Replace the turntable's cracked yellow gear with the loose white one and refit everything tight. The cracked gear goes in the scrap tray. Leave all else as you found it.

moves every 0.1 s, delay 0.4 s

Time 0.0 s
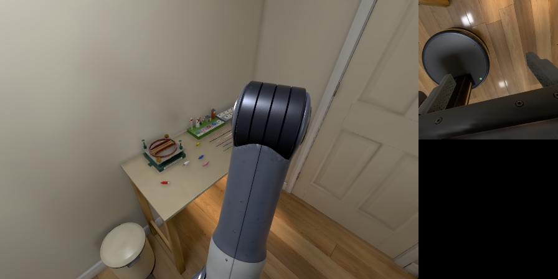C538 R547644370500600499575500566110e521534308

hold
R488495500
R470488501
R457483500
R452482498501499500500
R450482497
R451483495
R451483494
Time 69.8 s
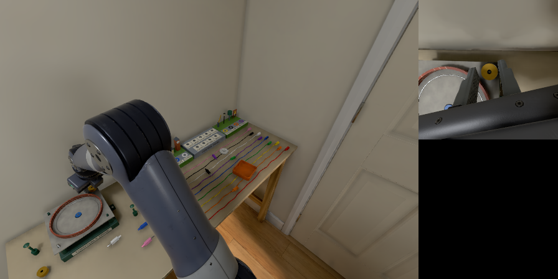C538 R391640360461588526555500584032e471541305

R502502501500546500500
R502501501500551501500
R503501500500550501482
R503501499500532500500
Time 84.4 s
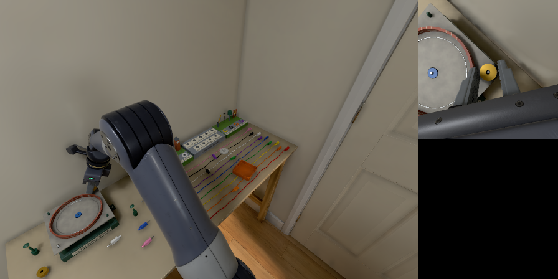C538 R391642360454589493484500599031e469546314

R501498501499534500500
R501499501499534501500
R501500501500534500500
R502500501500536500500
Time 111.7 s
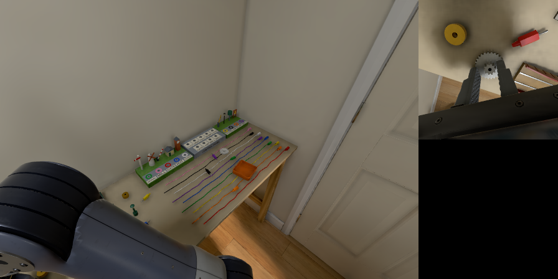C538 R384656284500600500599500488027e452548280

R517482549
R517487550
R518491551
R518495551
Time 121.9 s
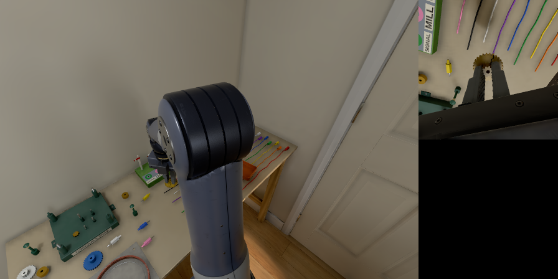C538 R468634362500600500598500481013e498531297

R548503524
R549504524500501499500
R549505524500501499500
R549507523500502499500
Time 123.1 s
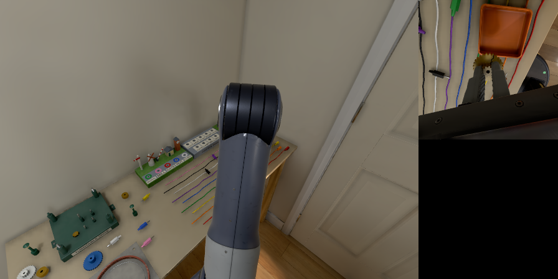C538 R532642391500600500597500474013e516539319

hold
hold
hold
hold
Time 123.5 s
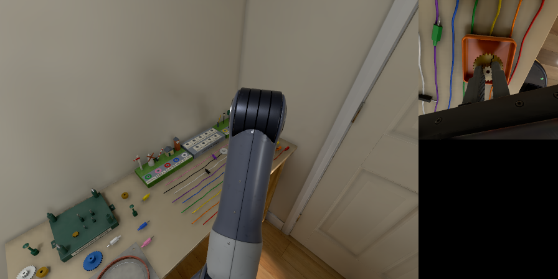C538 R541649395500600500596500474013e522545327

R499500499
hold
hold
R499499500
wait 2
R499510499
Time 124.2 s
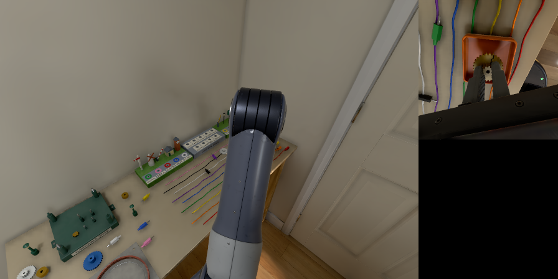C538 R541649395500600500596500474013e522544327

R499520499
R499522499
R499516499501501499514
R500509499
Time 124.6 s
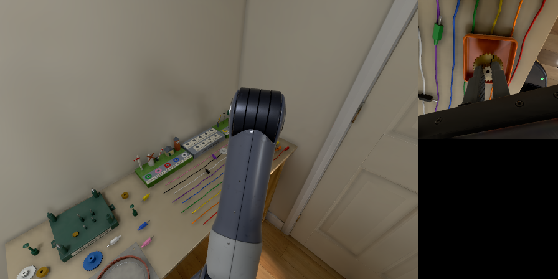C538 R541649396500600500596500474013e522544327

R500502499500500500500
hold
hold
hold
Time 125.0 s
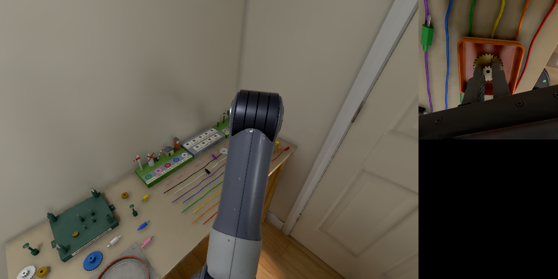C538 R540658395501600500596499473019e522547331

R500488500
R499477501
R496476505500500500497
R492481512
R485489524
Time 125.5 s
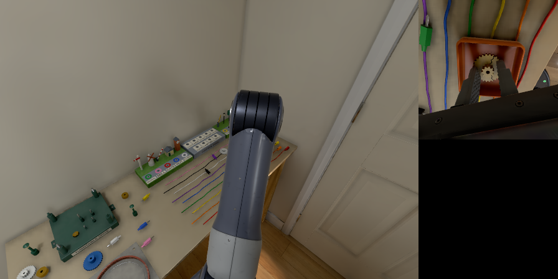C538 R541658395500600500596500473027e523547331

R478496534500501500500
R475500539
R475502540
R475504540
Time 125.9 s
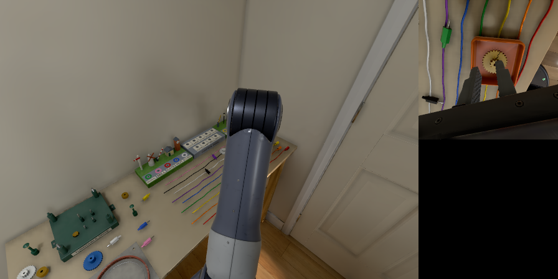C538 R538648400501600500596500473024e521545329

R476505538500501501500
R480505531
R486503522501501500500
R493501511
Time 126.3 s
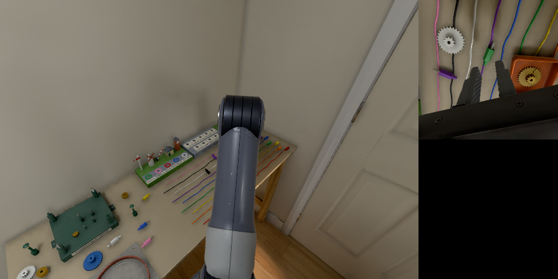C538 R528649417501600500596499472024e517553339

hold
hold
hold
hold
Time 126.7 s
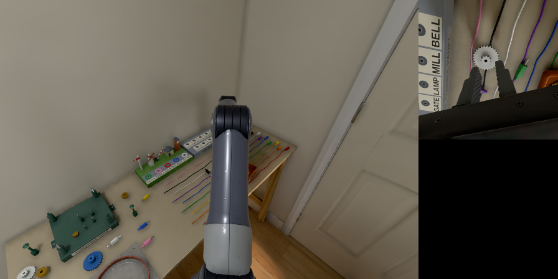C538 R520651429501600500596499471024e514564349

hold
R501499499
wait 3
R500506500
R499514500
R499518500
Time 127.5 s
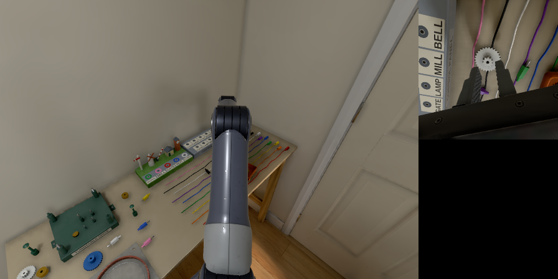C538 R520651429500600500596500471024e513565350

R500516500
R500509499
hold
R500499499
R500499499500499500476
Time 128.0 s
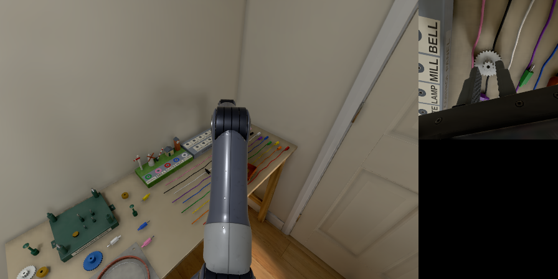C538 R520656430500600500596500471024e513567351

hold
hold
hold
hold
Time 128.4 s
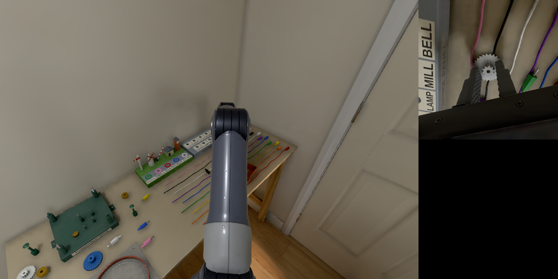C538 R520659430500600500596500471024e513568352

hold
R500483499
R498466497
R491456491500499500500
R482455485
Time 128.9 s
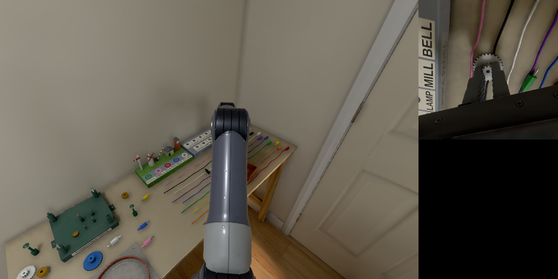C538 R520659430500600500596500471013e513568352

R474458478500499500500
R469465473500498500500
R465471469
R463477467499499501500
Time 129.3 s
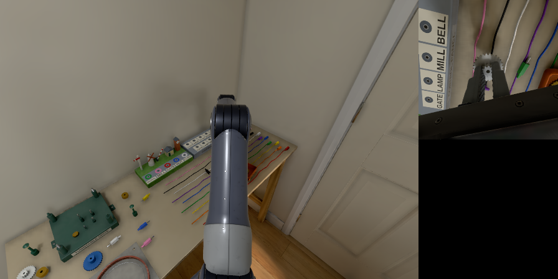C538 R518647428500600500596500472013e512562348

R461482466499498501500
R460485466
R459488465500499500500
R459490465500498500500
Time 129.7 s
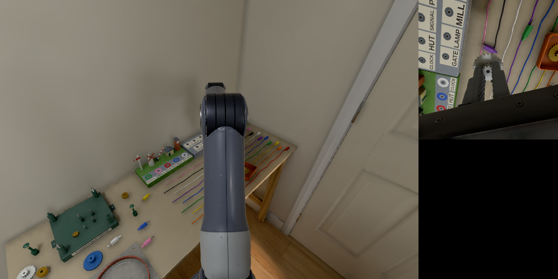C538 R505631418501600501597499474013e506550336

R459493465
R459495464499499501500
R459496465499498501500
R459497465
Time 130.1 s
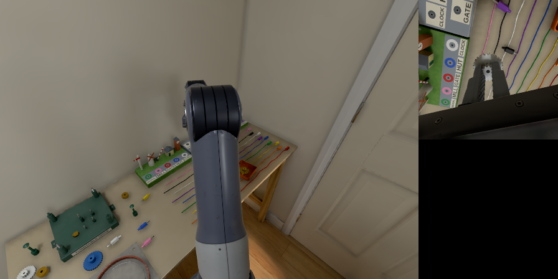C538 R487624403501600500597500476013e500541323

R459499464500499500500
R460500465500498500500
R459502465
R459503465499499501500
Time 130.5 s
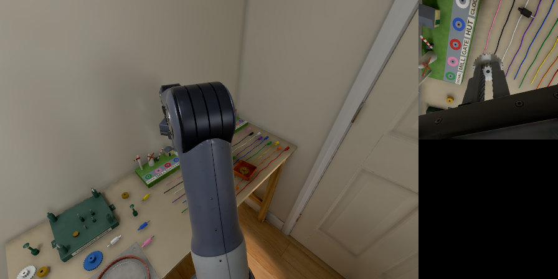C538 R469622388500600500598500479013e495536312

R460505465499498501500
R459506465
R460507466500499500500
R459508465500499500500
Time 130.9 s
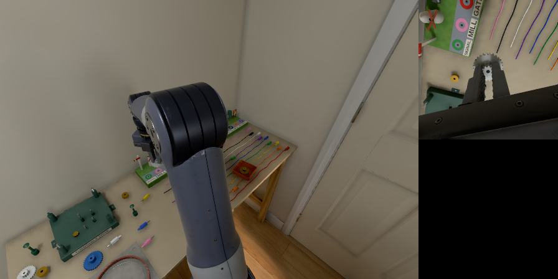C538 R450622372501600500598499481013e491534305

R460510465500498501500
R461512466
R461514466499499501500
R461517467499498500500
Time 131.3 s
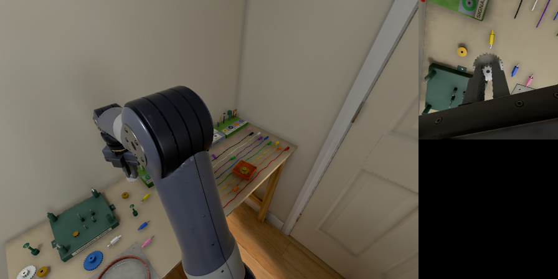C538 R432625357501600500599499483013e485534301

R463521468
R466525471500499501500
R475528479500498501500
R484529485
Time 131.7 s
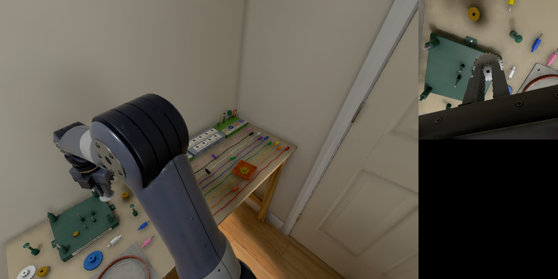C538 R414630342501600500599499485013e477536298

R493518493
hold
hold
hold
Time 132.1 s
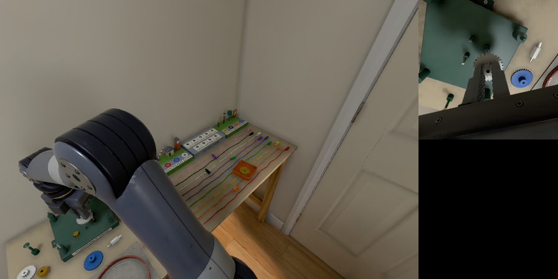C538 R399642330501600500599499488013e465541298

hold
hold
hold
R502499501
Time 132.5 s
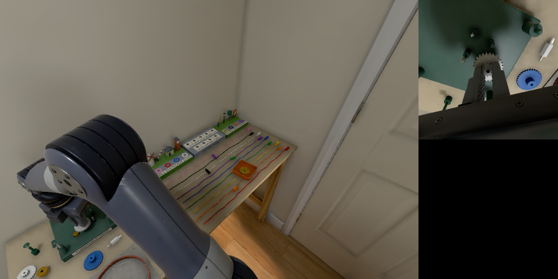C538 R397646328501600500599499488013e462543298

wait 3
R501502500
R501504500
R501504500
R501504500
R501506500
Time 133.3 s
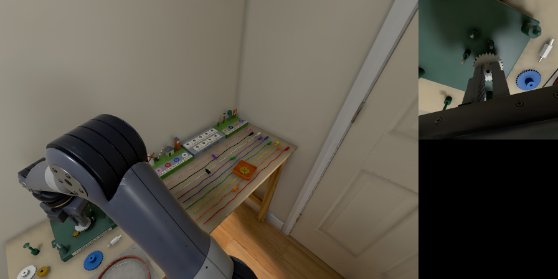C538 R398646328501600500599499488013e463543298

R501507500
R501508500
R501508500
R501506500
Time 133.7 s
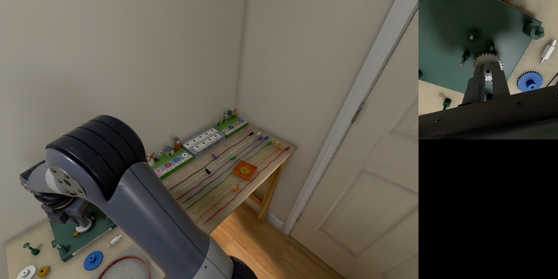C538 R398648328501600500599499488013e462544298

hold
hold
R501501500500500500512
hold
